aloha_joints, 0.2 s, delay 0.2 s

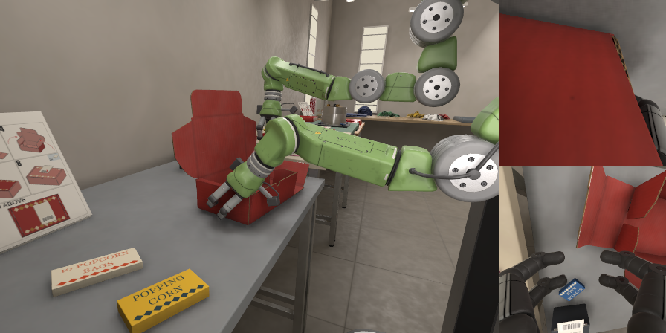R joints 13 -10 88 27 62 -137 -43, 523 -252 129, 1 17 -98, 9 98 17, 44, tips 18 -30 131, 18 30 130, -18 30 130, -18 -30 131. L joints -11 -22 44 80 20 -73 -69, 572 103 24, 63 -12 -77, 19 98 0, 13, tips 18 17 131, 18 -12 127, -18 -14 129, -18 14 129. Torso joints 686. Base. Camera 344 706 300, 24 -94 -25, -97 -25 2
[-0.194, -0.385, 0.763, 1.393, 0.344, -1.268, -1.210, 0.10, 0.018, 0.017, 0.131, 0.018, -0.012, 0.127, -0.018, -0.014, 0.129, -0.018, 0.014, 0.129, 0.221, -0.166, 1.538, 0.479, 1.078, -2.383, -0.751, 0.35, 0.018, -0.030, 0.131, 0.018, 0.030, 0.130, -0.018, 0.030, 0.130, -0.018, -0.030, 0.131, 0.686, 0.000, 0.000, 0.000]

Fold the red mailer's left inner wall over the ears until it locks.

[-0.195, -0.275, 0.842, 1.245, 0.467, -1.584, -1.091, 0.28, 0.018, 0.025, 0.131, 0.018, -0.026, 0.131, -0.018, -0.024, 0.130, -0.018, 0.023, 0.130, 0.221, -0.162, 1.533, 0.478, 1.077, -2.381, -0.753, 0.35, 0.018, -0.031, 0.131, 0.018, 0.030, 0.130, -0.018, 0.030, 0.130, -0.018, -0.030, 0.131, 0.687, 0.000, 0.000, 0.000]
